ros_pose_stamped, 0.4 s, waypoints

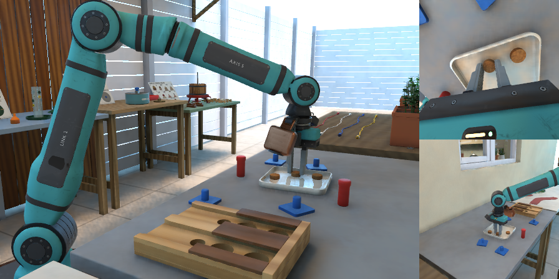R 531 527 24, 0 0 -100, 97 23 0, 24. Camera 1029 -352 304, -68 71 -19, 72 69 0
pose: {position: {x: 0.5311, y: 0.5274, z: 0.0237}, orientation: {x: 0.619, y: 0.786, z: -0.002, w: 0.000}}
gripper: {position: 0.0242}

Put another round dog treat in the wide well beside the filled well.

pose: {position: {x: 0.5443, y: 0.4886, z: 0.0778}, orientation: {x: 0.619, y: 0.786, z: -0.002, w: 0.000}}
gripper: {position: 0.0225}
